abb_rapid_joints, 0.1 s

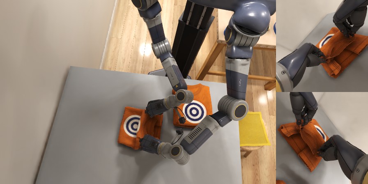R joints -74 27 29 67 -59 -98 91, 408 23 821, 6 -17 -98, 67 -72 16, 0, tips 13 40 124, 22 51 126, 1 53 126, -13 47 122, -28 49 109. L joints 26 51 -69 46 97 -66 -85, 547 71 824, 0 -17 -98, -5 98 -17, 0, tips 16 -44 125, 22 -59 126, 3 -57 127, -12 -48 122, -28 -50 109. Torso joints 639. Base. Camera 710 122 1890, -33 -20 -92, -49 87 -1
T_ROB_R: MoveAbsJ [-74.3,27.0,28.7,66.9,-58.7,-97.7,90.5], vmax, fine, tool0;
T_ROB_R: g_MoveTo 0.0;
T_ROB_R: Set_thumb [13.3,40.0,124.3];
T_ROB_R: Set_index [21.7,50.8,125.8];
T_ROB_R: Set_middle [0.7,53.3,125.8];
T_ROB_R: Set_ring [-12.6,46.9,121.9];
T_ROB_R: Set_little [-27.5,48.7,109.3];
T_ROB_L: MoveAbsJ [25.6,51.4,-69.3,46.3,97.1,-65.7,-85.2], vmax, fine, tool0;
T_ROB_L: g_MoveTo 0.0;
T_ROB_L: Set_thumb [15.5,-43.6,125.3];
T_ROB_L: Set_index [21.7,-58.5,126.5];
T_ROB_L: Set_middle [2.6,-56.7,126.6];
T_ROB_L: Set_ring [-12.2,-48.4,122.0];
T_ROB_L: Set_little [-28.0,-50.2,109.2];
Set_torso [638.8];
Set_base [0.0,0.0,0.0];

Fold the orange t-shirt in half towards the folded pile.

T_ROB_R: MoveAbsJ [-74.5,27.1,29.3,67.3,-57.1,-97.4,91.0], vmax, fine, tool0;
T_ROB_R: Set_thumb [21.9,84.6,96.6];
T_ROB_R: Set_index [17.7,23.0,110.6];
T_ROB_R: Set_middle [4.7,39.6,118.7];
T_ROB_R: Set_ring [-12.5,47.6,121.9];
T_ROB_L: MoveAbsJ [26.1,52.1,-71.7,46.6,97.4,-64.7,-79.7], vmax, fine, tool0;
T_ROB_L: Set_thumb [21.5,-91.0,96.6];
T_ROB_L: Set_index [19.0,-30.4,113.0];
T_ROB_L: Set_middle [4.9,-39.9,118.0];
T_ROB_L: Set_ring [-12.2,-48.3,122.0];
T_ROB_L: Set_little [-27.9,-50.1,109.3];
